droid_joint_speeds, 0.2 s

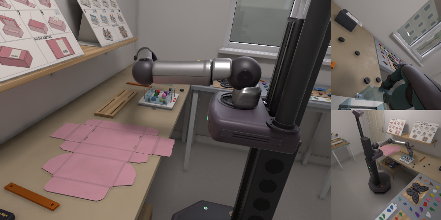R joints 0 96 -91 73 47 55 56, 433 -490 892, -25 -25 -93, -37 -87 33, 0, tips 7 41 122, 24 50 125, 7 58 127, -10 43 56, -22 41 51. Torso joints 681. Base. Camera 174 812 1294, 16 -89 -42, -97 -21 7

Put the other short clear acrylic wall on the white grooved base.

[0.00, 0.04, 0.00, 0.00, 0.05, 0.01, 0.18, 1.00, 0.000, 0.000, 0.000, 0.000, 0.000, 0.000, 0.000, 0.000, 0.000, 0.000, 0.000, 0.000, 0.000, 0.000, 0.000, 0.000, 0.000, 0.000, 0.00]
